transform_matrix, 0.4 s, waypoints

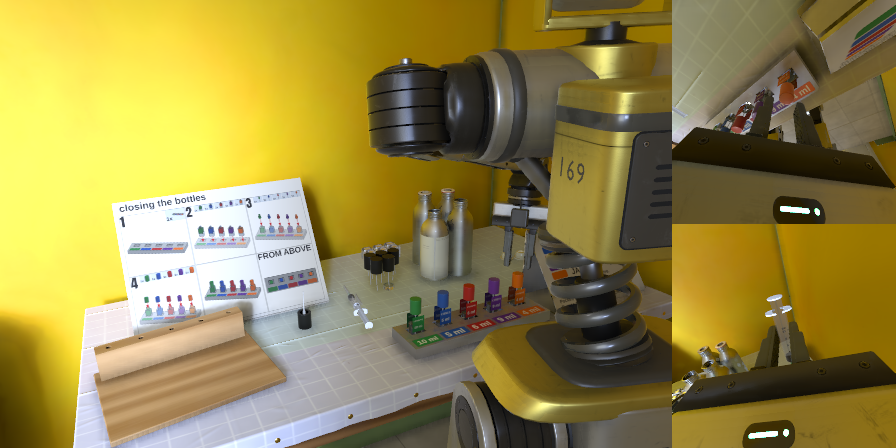R 539 -291 1045, 100 0 -2, 0 -100 0, 15. L 407 -98 868, -15 11 -98, -58 -82 0, 29. Base. Camera -532 367 1293, 94 -9 -31, -11 -99 -4
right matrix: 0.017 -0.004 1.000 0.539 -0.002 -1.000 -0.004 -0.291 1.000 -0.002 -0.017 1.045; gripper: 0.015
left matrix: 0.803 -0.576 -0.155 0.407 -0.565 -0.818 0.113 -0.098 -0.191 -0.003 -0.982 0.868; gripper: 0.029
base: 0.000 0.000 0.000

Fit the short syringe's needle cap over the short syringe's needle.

right matrix: 0.018 -0.004 1.000 0.539 -0.002 -1.000 -0.004 -0.291 1.000 -0.002 -0.018 1.045; gripper: 0.000
left matrix: 0.900 -0.431 -0.065 0.432 -0.426 -0.901 0.078 -0.033 -0.092 -0.043 -0.995 0.907; gripper: 0.024
